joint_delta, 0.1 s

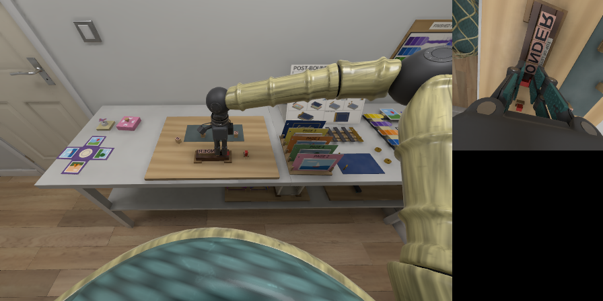R joints 107 12 73 108 -78 -72 -14, 592 164 75, 0 0 -100, 96 27 0, 21. Torso joints 556. Camera 127 20 603, 65 17 -74, 25 -97 0

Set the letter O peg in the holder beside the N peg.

R495498500499495500502479
